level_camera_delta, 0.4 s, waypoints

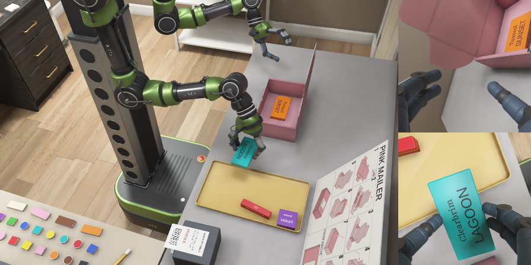R 67 1004 801, -11 99 -11, -76 -1 64, 55, tips 0 -38 145, 12 31 146, -12 37 147. L 243 940 1241, 63 31 -71, -47 88 -3, 63, tips 0 41 145, 12 -40 146, -12 -40 146. Base. Camera 1096, -7 75 66, 100 9 0

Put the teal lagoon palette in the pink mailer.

R603471640501486501486t500511498i500490498m500491499 L500500500500500500501i500500500m500500500 B500500500
